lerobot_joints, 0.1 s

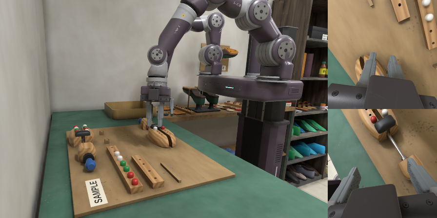R joints 19 -1 85 82 77 41 -157, 364 -140 87, 25 59 -77, 92 -39 -1, 94. L joints -15 42 16 89 -13 32 82, 498 98 112, 6 10 -99, 83 -56 -1, 26. Torso joints 786. Base. Camera 778 733 298, -43 -88 -19, -90 44 3
{"right_j1.pos": 18.5, "right_j2.pos": -1.3, "right_j3.pos": 84.6, "right_j4.pos": 81.9, "right_j5.pos": 76.6, "right_j6.pos": 41.1, "right_j7.pos": -156.6, "right_grip.pos": 100, "left_j1.pos": -15.1, "left_j2.pos": 41.9, "left_j3.pos": 16.4, "left_j4.pos": 88.6, "left_j5.pos": -13.0, "left_j6.pos": 31.6, "left_j7.pos": 81.7, "left_grip.pos": 27, "t1.pos": 786.5, "forward.pos": 0.0, "left.pos": 0.0, "turn_left.pos": 0.0}

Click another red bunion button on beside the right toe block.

{"right_j1.pos": 18.5, "right_j2.pos": -1.4, "right_j3.pos": 84.6, "right_j4.pos": 82.0, "right_j5.pos": 76.7, "right_j6.pos": 41.0, "right_j7.pos": -156.6, "right_grip.pos": 100, "left_j1.pos": -7.3, "left_j2.pos": 45.7, "left_j3.pos": 13.8, "left_j4.pos": 84.0, "left_j5.pos": -9.7, "left_j6.pos": 31.6, "left_j7.pos": 55.5, "left_grip.pos": 27, "t1.pos": 786.5, "forward.pos": 0.1, "left.pos": 0.1, "turn_left.pos": 0.0}
